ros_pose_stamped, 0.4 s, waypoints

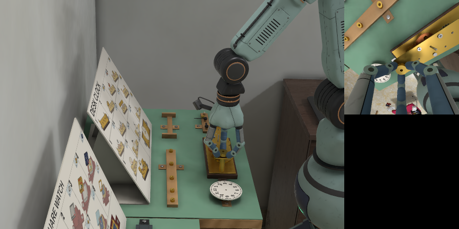R 279 54 881, 0 0 -100, -90 -43 0, 20, tips 0 -18 146, 16 9 146, -16 8 146. Base. Camera 470 1387 1687, -3 -89 -46, -100 2 4
pose: {position: {x: 0.2791, y: 0.0544, z: 0.8806}, orientation: {x: -0.845, y: 0.535, z: 0.002, w: 0.001}}
gripper: {position: 0.0201}
thumb: {thumb_x: 0.0000, thumb_y: -0.0185, thumb_z: 0.1458}
index: {index_x: 0.0158, index_y: 0.0085, index_z: 0.1462}
middle: {middle_x: -0.0156, middle_y: 0.0083, middle_z: 0.1459}
base: {forward: 0.0000, left: 0.0000, turn_left: 0.000}

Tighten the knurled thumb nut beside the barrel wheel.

pose: {position: {x: 0.2793, y: 0.0551, z: 0.8821}, orientation: {x: -0.868, y: 0.496, z: 0.002, w: 0.000}}
gripper: {position: 0.0197}
thumb: {thumb_x: 0.0000, thumb_y: -0.0196, thumb_z: 0.1458}
index: {index_x: 0.0167, index_y: 0.0090, index_z: 0.1467}
middle: {middle_x: -0.0170, middle_y: 0.0090, middle_z: 0.1460}
base: {forward: 0.0001, left: 0.0001, turn_left: 0.000}
